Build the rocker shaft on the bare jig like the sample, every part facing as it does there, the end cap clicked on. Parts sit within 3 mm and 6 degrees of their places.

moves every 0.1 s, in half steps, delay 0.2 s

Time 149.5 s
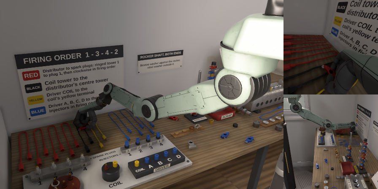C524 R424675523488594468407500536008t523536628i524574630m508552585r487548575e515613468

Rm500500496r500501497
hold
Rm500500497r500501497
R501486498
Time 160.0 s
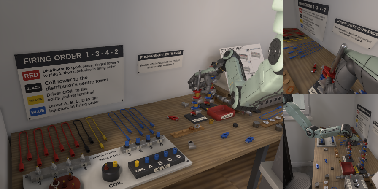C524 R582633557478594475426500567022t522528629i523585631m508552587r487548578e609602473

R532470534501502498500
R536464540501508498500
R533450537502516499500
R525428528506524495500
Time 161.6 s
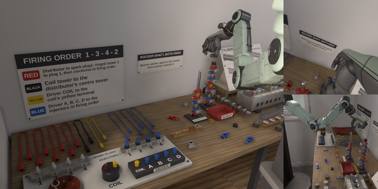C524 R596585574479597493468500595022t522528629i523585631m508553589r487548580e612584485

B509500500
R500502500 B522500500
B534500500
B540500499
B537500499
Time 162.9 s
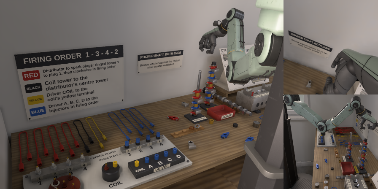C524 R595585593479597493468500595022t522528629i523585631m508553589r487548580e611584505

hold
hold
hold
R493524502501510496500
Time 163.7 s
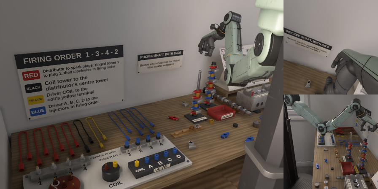C524 R593592594481598496477500597022t522528629i523585631m508553589r487548580e607592501

R472586504501532488500
R474586503501534488500
R472586502500534487500
R472588502500534487500
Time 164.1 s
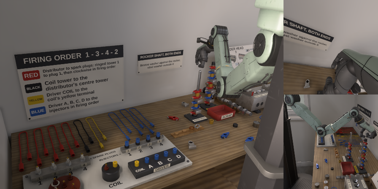C524 R587611595489599500502500600022t522528629i523585631m508553589r487548580e597603492

R474588503500534487500
R475590501497532489500
R475590501497532489500
R477590501497534489500
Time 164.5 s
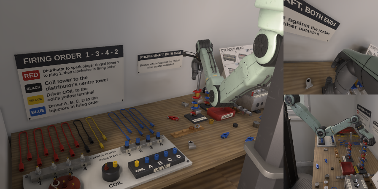C524 R582630596498600500527500596022t522528629i523585631m508553589r487548580e588608487

R477590501497534489500
R477586500496532491500
R482578499496528493500
R488558499495520494500
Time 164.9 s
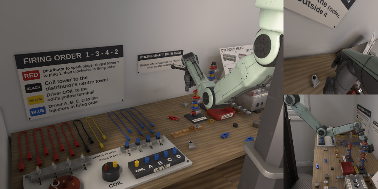C524 R577650596505600497551500586022t522528629i523585631m508553589r487548580e581606487

R492536500497512495500
R496516499499506498500
hold
hold
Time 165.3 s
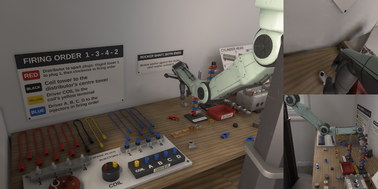C524 R575662595509599493562500578022t522528629i523585631m508553589r487548580e577602490

hold
hold
R500518500502500501500
R501534498
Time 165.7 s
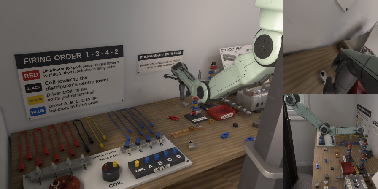C524 R575662595509599493562500578022t522528629i523585631m508553589r487548580e577602490

R501540498
R500538500t500502500i500498500
R501532498t500505500i501495500
R499524498i501495500
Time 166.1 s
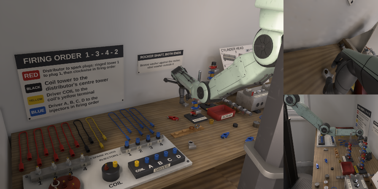C524 R575670595508599494562500578021t522528629i523584631m508553589r487548580e577602490

R498514499i501495500
R500504500t500502500i500495500
Ri500495500
Ri500498500
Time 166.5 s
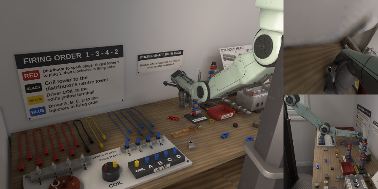C524 R575673595508599494562500578013t522533629i524578631m508553589r487548580e577602490

Rt500500499i500498499r500500499
Rt501504498i501496498m500500496r500500497
Rt501506497i501494497r500500496
Rm500500496
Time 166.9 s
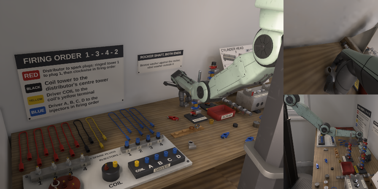C524 R575673595508599494562500578012t522533629i524576630m508553588r487548578e577602490

R500496500t500507498i501492498m500500496r500500496
R496476499m500500496
R488458497500498500500m500500496r500500497
R469460493500494500500t501507497i501493497m500500496r500501497
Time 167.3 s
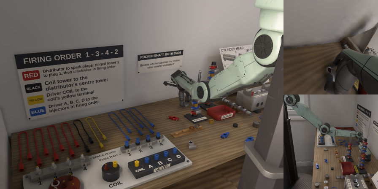C524 R574671595508599494562500578010t522535629i524574631m508553583r487548574e577603489

R450472487500492500500
R428486483500492500500m500500497r500501497
R412496479500490500500m500501497r500501497
R415500477500488500500
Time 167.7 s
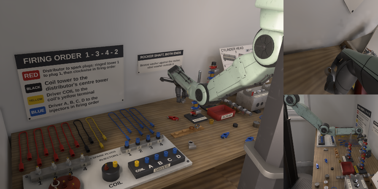C524 R564665592508600495558499581010t522535629i524574631m508553579r487549570e573604487

R426506481500490500500
R448520487500492500500m500500499r499502499
R471532493t501505498i501495498r500501499
R487536496t500502499i500498499r500500501
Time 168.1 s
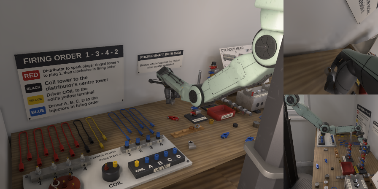C524 R548667588509599496552499586010t522535629i524574631m508554576r487550568e566604484

R496530499499500502500t500499500i500501500m500500501r501499501
R500516500
R502504501t500498500
Ri500501500
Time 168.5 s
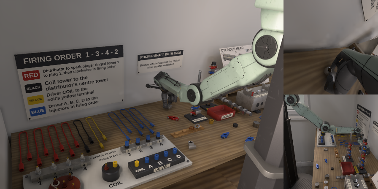C524 R546673587509599495551500586012t522534629i523576631m508554576r487550568e565603485

Rt500496500i500503499
Rt500493500i499509499m500499503r500499503
Rm500499507r499499506
Rt500498499i499505500m500500507r499499507
Rm500500507r500499507
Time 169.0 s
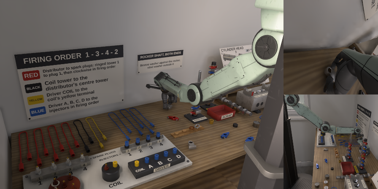C524 R546673588509600495551500586021t522528629i523582630m508553578r487550570e565603485

R500496500m500500506r500499505
R500480500
R500464500499500502500m500500503r500500502
R502462499504502507500
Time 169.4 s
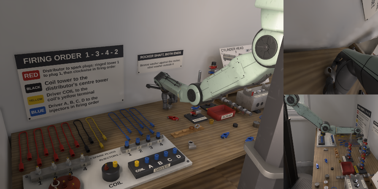C524 R546672588509600495551500586022t522527628i522585630m508553587r487548578e566603485

R506468495509506513500
R506480493513510520500
R506486495515512525500
R506492495518512524500
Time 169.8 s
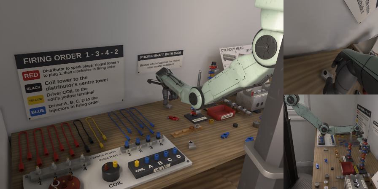C524 R546664587501600500554499584022t522528628i522585630m508553589r487548580e569609480

R506494495518512524500
R506496493516510523500
R506496493515508519500
R504498495513508514500
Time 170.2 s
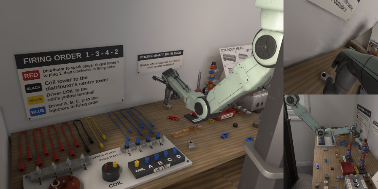C524 R547663587483598514562500579022t522528628i522585630m508553589r487548580e575617472

R502498499507506510500
R500500500503502505500
R500500500
hold
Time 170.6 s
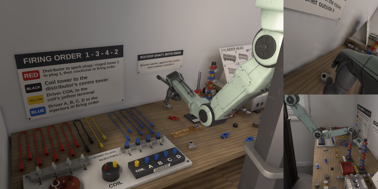C524 R547662586474594522565500576022t522528628i522585630m508553589r487548580e577620468

hold
hold
R497516503500498500500
R492534506
R492540506500498500500
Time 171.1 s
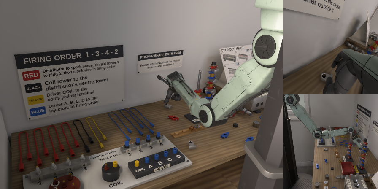C524 R547663587474594522565500576022t522528628i522585630m508553589r487548580e577620469

R494538507502496501500t500501500i500498500
R497532503t500505500i500495500
R498524499
R498512499i500495500
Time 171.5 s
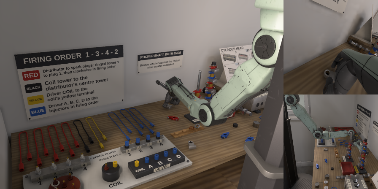C524 R545672588473594522563500578020t522529628i523583630m508553589r487548580e577619469

Ri500495500
R500500500t500501500i500495500
Rt500502500i500495500
Rt500503500i500495500
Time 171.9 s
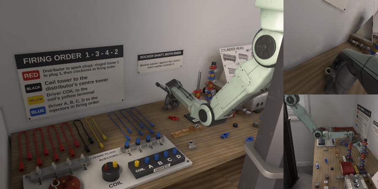C524 R545673588473594522563500578013t522533628i523577630m508553589r487548580e577619469

Rt500501500i500499500
Rt501502499i501498498m500500499r500500499
Rt501505498i501495497m500500496r500500496
Rt501506498i501493497
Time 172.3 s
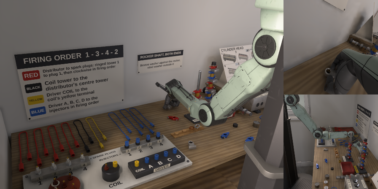C524 R545673588473594522563500578011t522534629i524575631m508553589r487548580e577619469

Rm500500496r500500496
R500488500t500506498i501492497m500500496r500500497
R500468500m500500496r500500497
R500450500m500500496r500500497
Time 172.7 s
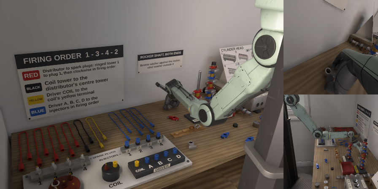C524 R545672588473594522563500578009t522535628i524575631m508553584r487548575e577619469

R500436500m500500496r500501497
R500430500
R501428498m500500497r500501497
R501436498m500501497r500501497
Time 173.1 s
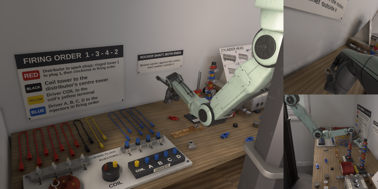C524 R545659588473594523563499578009t522536628i524575631m508553579r487549571e576619470

R501450498
R500470500
R500488500r500502499
hold
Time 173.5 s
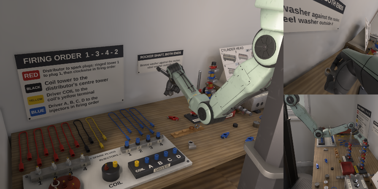C524 R545648587473594522563500578010t522536628i524575631m508554576r487550568e576618471

hold
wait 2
R500496500
R500488500e499488502
R500474500e499474502
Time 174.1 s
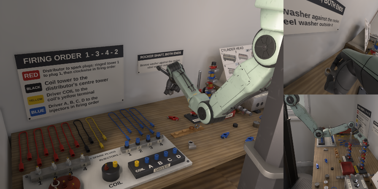C524 R545648587473594522563500578010t522536628i524575631m508554576r487552567e576618471

R500464500e499462502
R500456500e499458502
R500446500e499456504
R500450500e499458502
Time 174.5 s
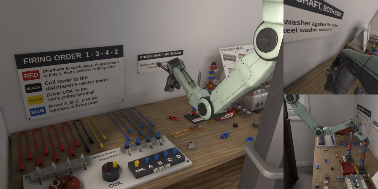C524 R545640587473594522563500578010t522536628i524575631m508554576r487552567e576610471

R500458500e499458502
R502464501e500460500
R502460501e500460500
R500458500e500460500
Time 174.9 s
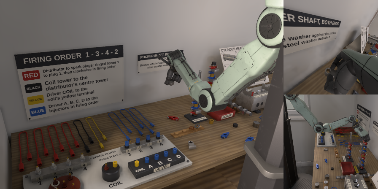C524 R545630588473594522563500578010t522536628i524575631m508554576r487552567e575601472

R500462500e500460500
R501464498e500460500
R501460498e500458500
R500456500e499456502
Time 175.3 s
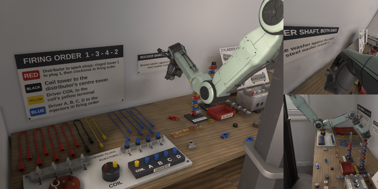C524 R545621587473594522563500578010t522536628i524575631m508554576r487552567e576592472

R500454500e499456502
R500458500e499458502
R500460500e500460500
R500466500e500460500
